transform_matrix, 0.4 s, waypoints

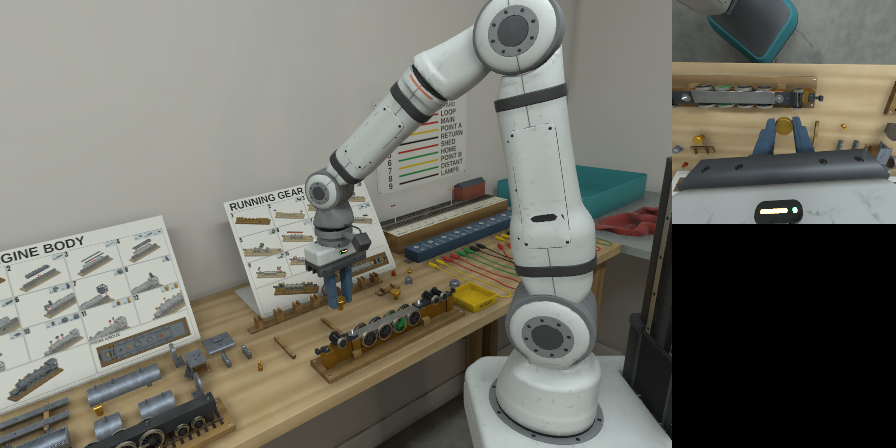R 395 -149 991, 0 -1 -100, 71 70 0, 24. Base. Camera 289 590 1403, 13 -94 -33, -99 -11 -9
matrix: -0.702 0.712 0.004 0.395 0.712 0.702 -0.008 -0.149 -0.009 -0.003 -1.000 0.991; gripper: 0.024
base: 0.000 0.000 0.000

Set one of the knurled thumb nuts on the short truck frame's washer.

matrix: -0.801 0.599 0.000 0.376 0.599 0.801 -0.002 -0.139 -0.001 -0.002 -1.000 0.958; gripper: 0.000
base: 0.001 0.000 0.000
